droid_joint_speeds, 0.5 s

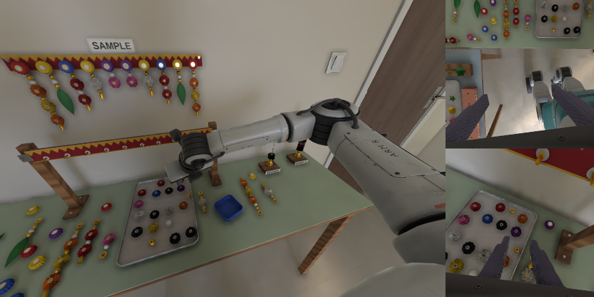R joints 98 31 -103 105 -119 68 -105, 570 -85 112, 55 8 -83, 14 -99 0, 42. L joints 1 129 44 115 -34 104 -132, 260 267 378, 0 0 -100, 0 -100 0, 128. Torso joints 301. Head -26 33. Camera 150 -38 510, 75 -36 -55, -43 -90 0

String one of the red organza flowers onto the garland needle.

[-0.17, -0.64, -0.01, -0.85, 0.07, -0.29, -0.36, 0.67, 0.00, 0.00, 0.00, 0.00, 0.00, 0.00, 0.00, 0.00, 0.000, 0.00, 0.00]
